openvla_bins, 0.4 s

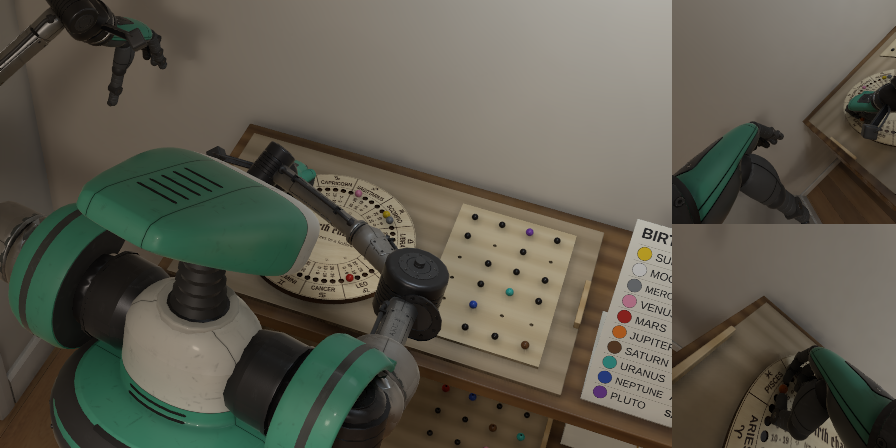R -99 -31 1962, -6 69 72, 30 -68 67, 8, tips 18 30 106, 18 62 108, 7 44 67, -10 41 59, -21 41 54. L -320 -232 1768, -6 69 72, -53 59 -61, 96, tips 15 12 123, 21 -106 124, 4 -106 125, -13 -107 122, -28 -104 102. Base. Camera 1414, 5 -69 -72

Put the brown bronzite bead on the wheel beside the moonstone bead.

128 126 127 128 128 128 32 128 129 127 128 128 128 127 128 133 128 128 131 128 128 130 128 128 128 128 128 128 255 128 128 128 128 128 128 128 128 128 128 128 128 128 128 128 128 128 128
